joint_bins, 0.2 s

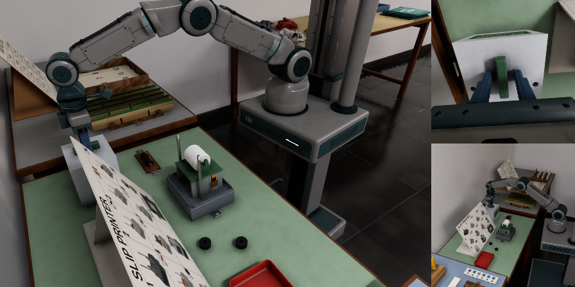R joints 10 55 -10 58 9 67 -12, 711 -167 147, 1 0 -100, 11 99 0, 38. Torso joints 494. Base. Camera 853 615 610, -51 -66 -55, -78 62 -2

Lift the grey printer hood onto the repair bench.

128 125 128 129 128 130 128 87 128 128 128 128
